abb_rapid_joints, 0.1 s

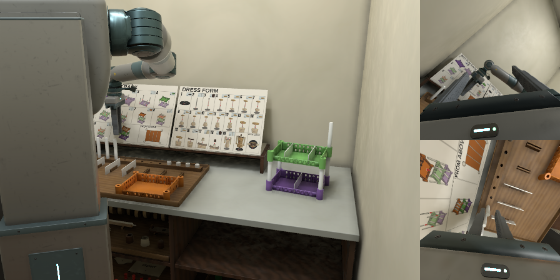R joints 73 18 -86 57 -103 81 -30, 744 -149 159, -1 0 -100, -94 34 1, 30. L joints -9 21 -24 122 -17 9 92, 525 69 347, 75 -56 37, -57 -25 78, 128. Torso joints 831. Base. Camera -1023 -166 624, 93 -22 -28, -23 -97 0
T_ROB_R: MoveAbsJ [72.7,17.6,-85.7,57.2,-103.1,80.9,-29.8], vmax, fine, tool0;
T_ROB_R: g_MoveTo 29.6;
T_ROB_L: MoveAbsJ [-8.5,20.8,-23.8,121.6,-17.5,8.8,91.7], vmax, fine, tool0;
T_ROB_L: g_MoveTo 128.0;
Set_torso [831.0];
Set_base [0.0,0.0,0.0];

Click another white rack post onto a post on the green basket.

T_ROB_R: MoveAbsJ [72.3,15.0,-85.9,53.8,-103.8,79.3,-30.5], vmax, fine, tool0;
Set_base [0.0,-0.1,0.0];
